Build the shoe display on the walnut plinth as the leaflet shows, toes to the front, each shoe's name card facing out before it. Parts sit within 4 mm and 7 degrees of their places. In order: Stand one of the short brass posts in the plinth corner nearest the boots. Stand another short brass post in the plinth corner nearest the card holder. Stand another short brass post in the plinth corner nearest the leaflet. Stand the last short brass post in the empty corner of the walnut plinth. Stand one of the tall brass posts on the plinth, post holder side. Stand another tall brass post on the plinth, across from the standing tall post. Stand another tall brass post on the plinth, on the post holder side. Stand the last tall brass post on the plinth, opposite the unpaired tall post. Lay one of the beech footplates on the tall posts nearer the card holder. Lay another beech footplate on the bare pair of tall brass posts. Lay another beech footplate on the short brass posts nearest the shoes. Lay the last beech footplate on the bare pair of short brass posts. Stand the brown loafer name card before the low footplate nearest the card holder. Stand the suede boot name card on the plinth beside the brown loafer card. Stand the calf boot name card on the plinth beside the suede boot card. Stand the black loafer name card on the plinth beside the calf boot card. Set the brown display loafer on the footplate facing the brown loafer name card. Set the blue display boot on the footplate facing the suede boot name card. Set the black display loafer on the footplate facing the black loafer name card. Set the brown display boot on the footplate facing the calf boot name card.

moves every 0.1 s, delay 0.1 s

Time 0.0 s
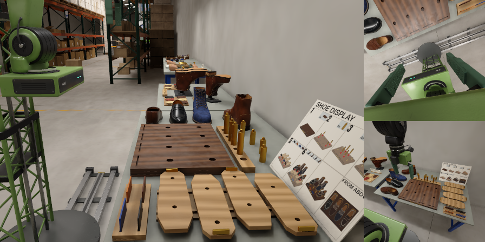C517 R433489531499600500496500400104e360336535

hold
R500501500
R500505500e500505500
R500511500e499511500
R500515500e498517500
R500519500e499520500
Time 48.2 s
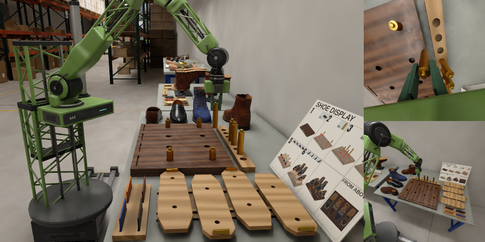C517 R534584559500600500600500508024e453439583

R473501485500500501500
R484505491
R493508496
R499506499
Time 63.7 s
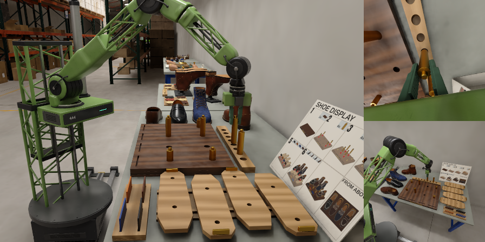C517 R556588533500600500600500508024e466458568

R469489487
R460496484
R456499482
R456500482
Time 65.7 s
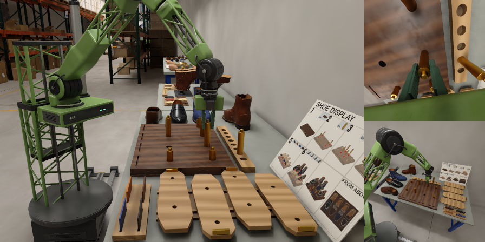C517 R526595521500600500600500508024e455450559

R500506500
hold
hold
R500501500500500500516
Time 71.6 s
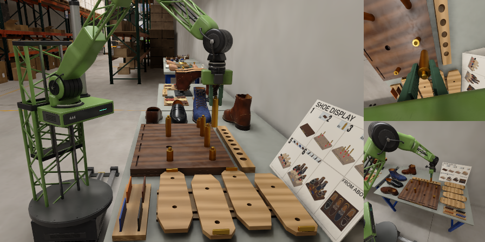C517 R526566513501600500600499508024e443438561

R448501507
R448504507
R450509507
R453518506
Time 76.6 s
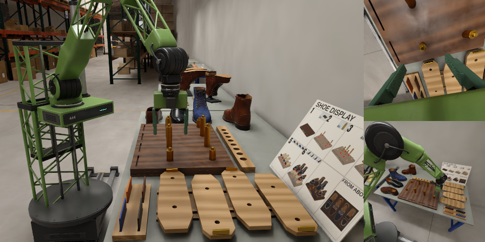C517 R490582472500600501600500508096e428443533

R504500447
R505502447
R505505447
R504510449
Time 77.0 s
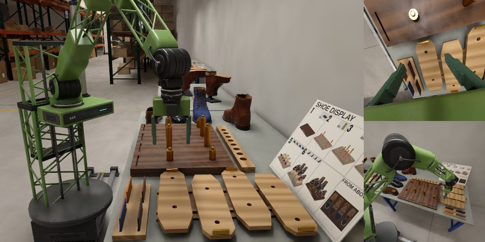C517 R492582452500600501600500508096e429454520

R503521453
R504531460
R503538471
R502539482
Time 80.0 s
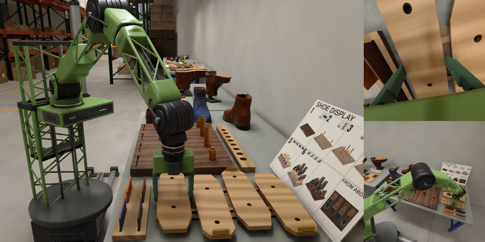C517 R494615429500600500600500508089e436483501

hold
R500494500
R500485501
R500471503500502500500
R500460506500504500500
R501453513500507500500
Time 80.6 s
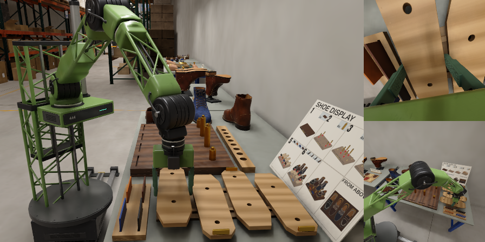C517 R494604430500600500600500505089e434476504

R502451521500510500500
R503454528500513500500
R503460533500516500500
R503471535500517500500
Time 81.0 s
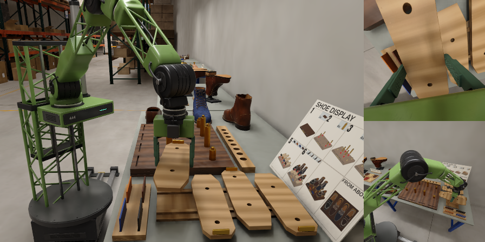C517 R495587440500600500599500489089e431460516

R503482537500518500500
R503492537501518501500
R503497537501518501500
R503499537501519500500
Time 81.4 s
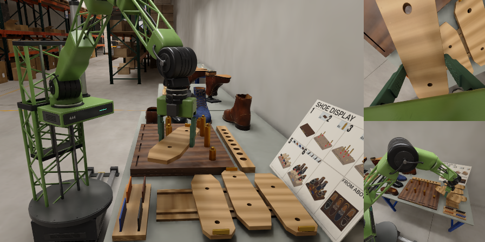C517 R496580455500600500593500463089e431451526

R503499537500519500500
R503499537500518500500
R504500538500518500500
R503499537501518500500
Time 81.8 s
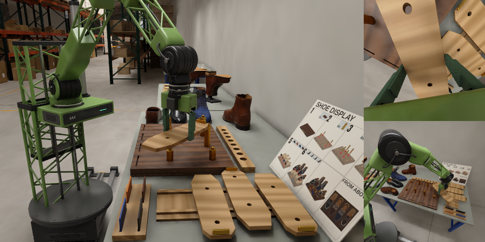C517 R497580472500600500579500438089e432444535

R503499537501518500500
R503500537500518500500
R503499537500518500500
R503499537501518500500
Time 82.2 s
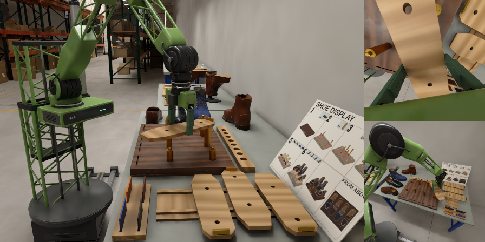C517 R499580488500600500559500419089e433439544

R503499537501518500500
R503499537500519500500
R503499537500518500500
R503500536501518500500
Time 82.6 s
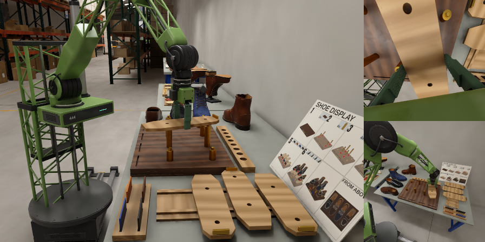C517 R500580504501600500533500406089e434435553

R503499535501517500500
R502499528500514500500
R502501520500510500500
R501504510500505500500
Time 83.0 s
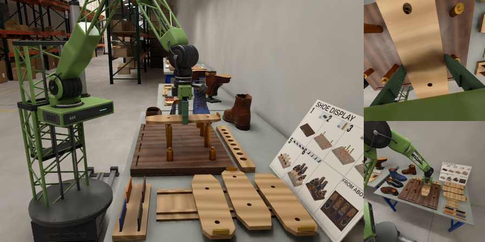C517 R501580517501600500511500401089e434432560

R500507505
R500506501
hold
hold
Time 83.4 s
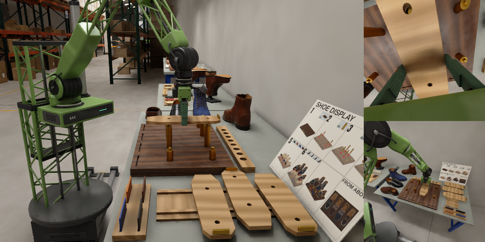C517 R501583519501600500508500400089e436433560

hold
R500503501
R500506501
R501507501
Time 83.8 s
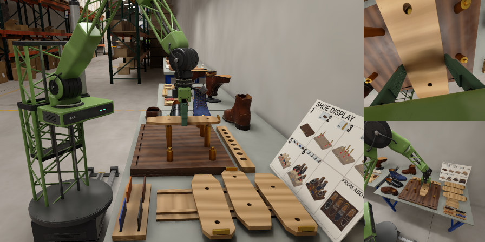C517 R501584519500600500508500400089e436434560

R500505500
R500505500
R500505500
R500505500
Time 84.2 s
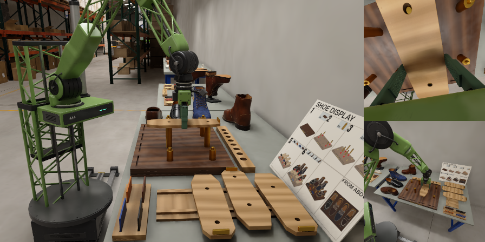C517 R501587519501600500508500400089e438435559

R500504500
hold
hold
hold
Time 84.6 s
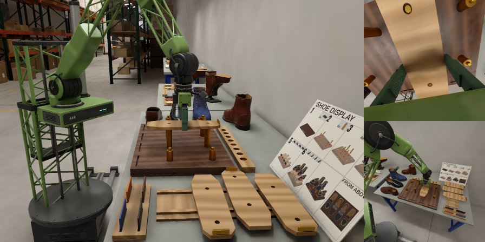C517 R501588519501600500508500400089e438436559

R500501500501500500510
R500501500501500500506
hold
hold
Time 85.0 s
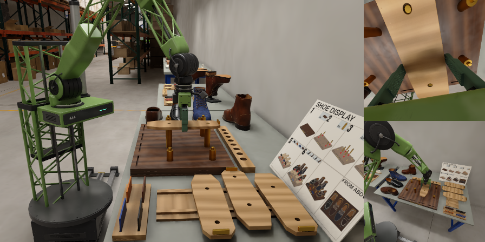C517 R501588519500600501508501400095e438436558

R500499500
R500493500
R500486500
R500482498500501500500
R501482495500502500500
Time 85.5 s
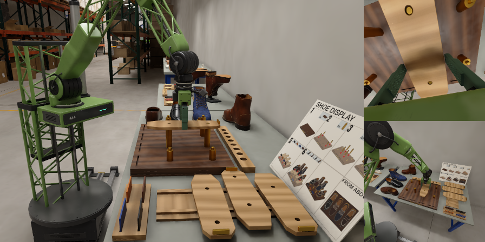C517 R501584519501600501508501400095e436433559

R502488487500506500500
R504496478500511500500
R507501468500515500500
R508500462500518500500
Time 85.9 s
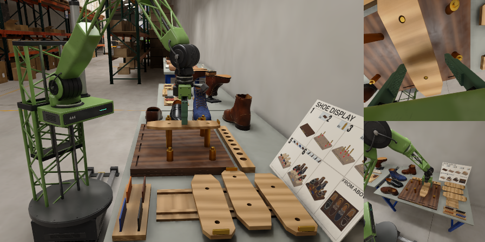C517 R503580510501600501493501400095e435435555

R508499460500519500500
R508500460499519500500
R508501460499519500500
R508500460500519500500
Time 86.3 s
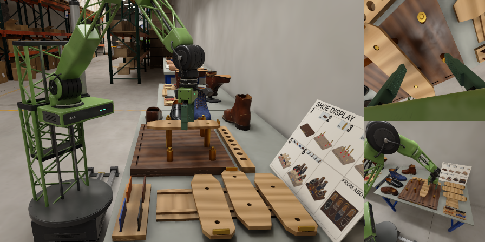C517 R507580493500600500465500406095e437441546

R507501459500519500500
R508500460499519500500
R508500460499519500500
R508500460500519500500
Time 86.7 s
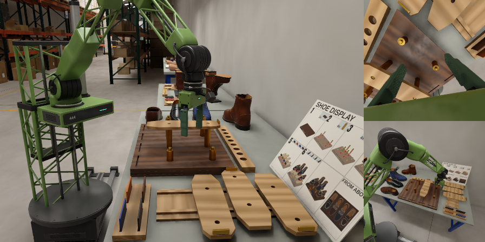C517 R510580477500600500443500418095e439449536

R507501460500519500500
R508500460500519500500
R509500461499519499500
R508501460499519499500
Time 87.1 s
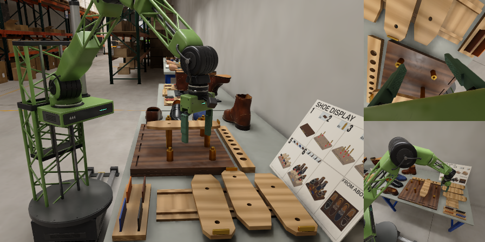C517 R513580460500600500422500438095e440459526

R507500460500519500500
R508502460500519500500
R508505460500519500500
R508509460500519500500
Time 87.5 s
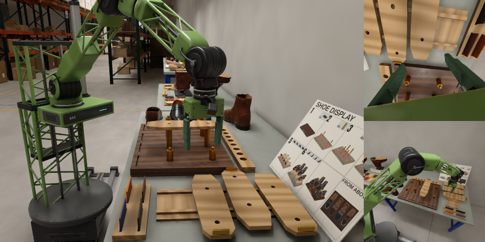C517 R517580443500600500407500463095e443471516

R508522462499518500500
R506534466499516500500
R505542475500512500500
R504543484500508500500
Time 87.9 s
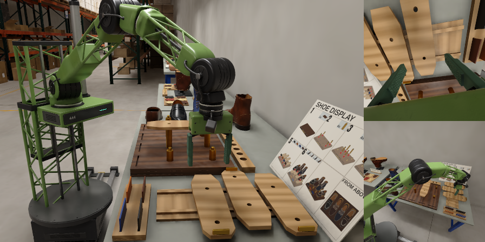C517 R520591427500600500401500487095e446490506

R502533493
R500520498
R500509500
R500503500
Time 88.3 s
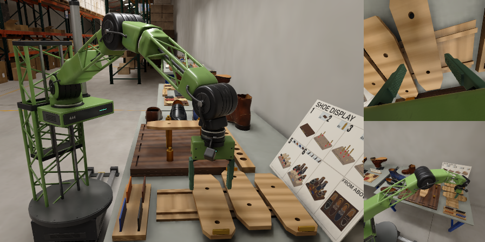C517 R520604425500600500400500492095e448496503

hold
hold
R500506499
R500513499
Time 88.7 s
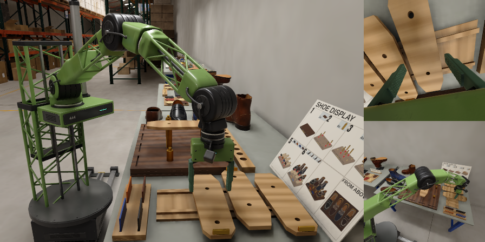C517 R520605424500600500400500492095e448497503

R500517499
R500516500
R500515500
R500513500
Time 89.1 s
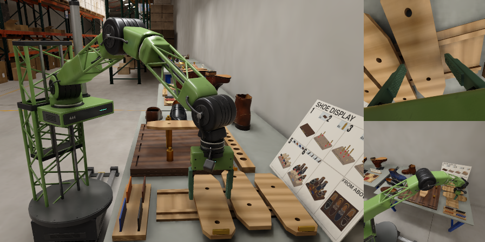C517 R521611424500600500400500492094e449501502

R500511500
R500513500
R499513500
R499513500
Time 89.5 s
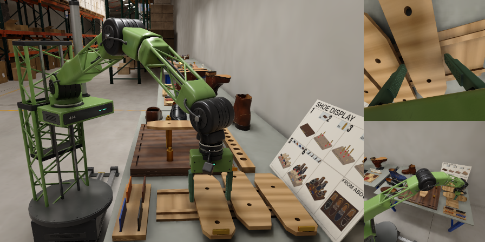C517 R521611424503600500400503492094e449500501

hold
hold
R499506500
R499499500
R499490500
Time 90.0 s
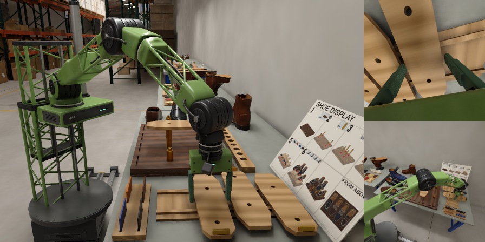C517 R521611424502600501400502492095e449500501

R499481500
R499479500
R500486500
R501493500
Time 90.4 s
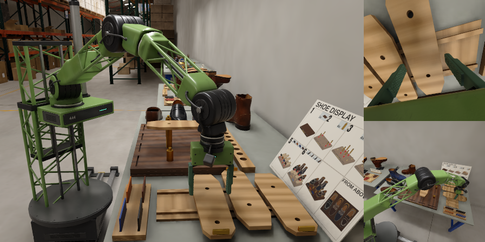C517 R520604424500600500400500492095e448497503

hold
hold
hold
R499506500
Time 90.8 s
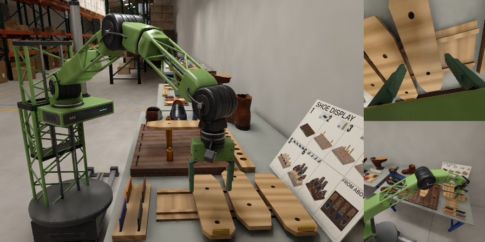C517 R521603424500600500400500492095e448497503

R499513500
R500517500
R501517500
R500516500
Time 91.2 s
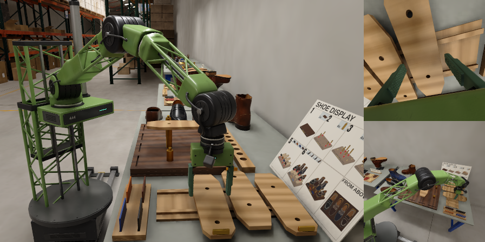C517 R520609424500600500400500492095e449500502

R500514500
R499511500
R500508500
R500504500
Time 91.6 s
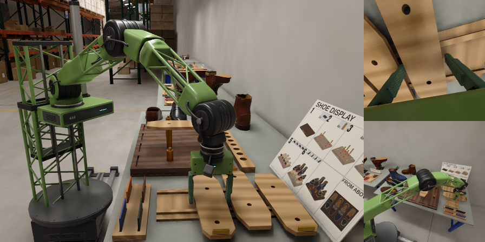C517 R520614424500600500400500492095e450502501

hold
hold
hold
R500500500500500500483
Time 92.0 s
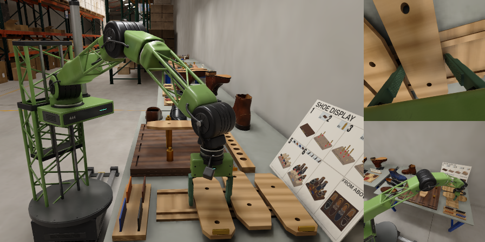C517 R520615424500600500400500492095e450502501

hold
hold
hold
hold
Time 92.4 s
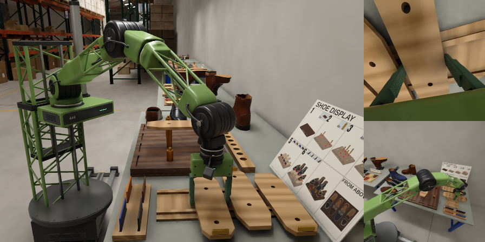C517 R520615424500600500400500492090e450502501

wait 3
R500493500
R500485500
R499471504500499500500
R499460509500497500500
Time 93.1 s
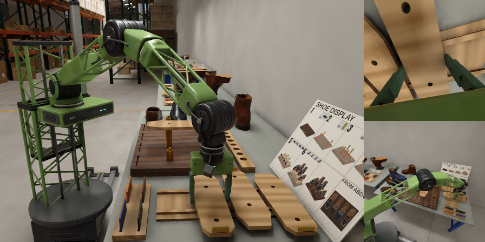C517 R520611425500600500400500492089e449498503

R497454518500494500500
R496455526500491500500
R494458534500488500500
R493461539500486500500
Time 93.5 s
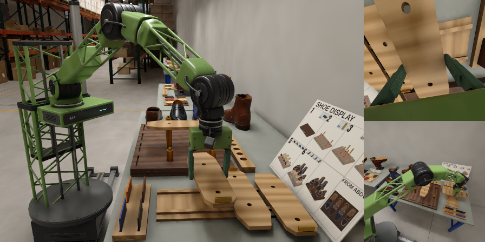C517 R519592433500600500402500481089e445480512

R493469543500485500500
R492476547501484500500
R492486550501482501500
R491494552500481501500
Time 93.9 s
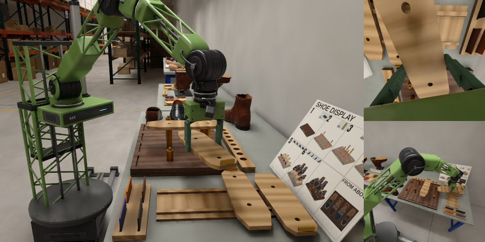C517 R516580452500600500409500459089e441461525

R492499553500482500500
R491499553501482500500
R491499552501481501500
R491499553500481501500
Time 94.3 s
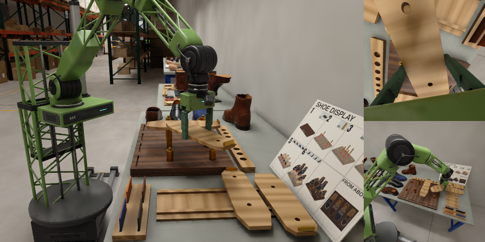C517 R511580475500600500424500435089e439448538

R491499553500482500500
R491499553501482500500
R491500553501482501500
R491499553500482500500
